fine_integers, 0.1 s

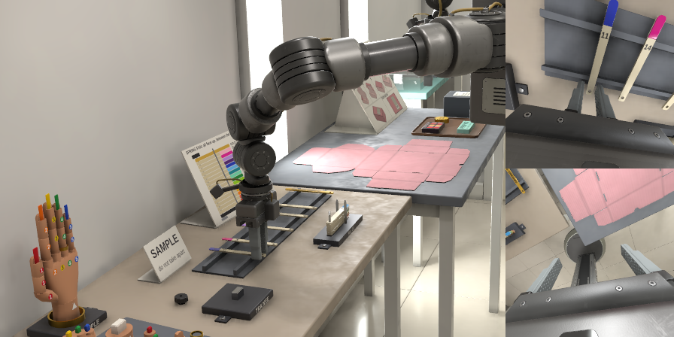R 356 -150 296, 0 0 -100, 0 -100 0, 110. L 454 502 28, 0 0 -100, 23 -97 0, 21. Camera -531 1737 665, 60 -75 -28, -79 -61 -6
35567,-15016,29601,-31406,-1,2,11000,45373,50195,2806,-31173,-3668,4,2127

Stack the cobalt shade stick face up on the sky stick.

35580,-15067,29590,-31401,21,4,11000,45418,50099,2797,-31175,-3652,3,27
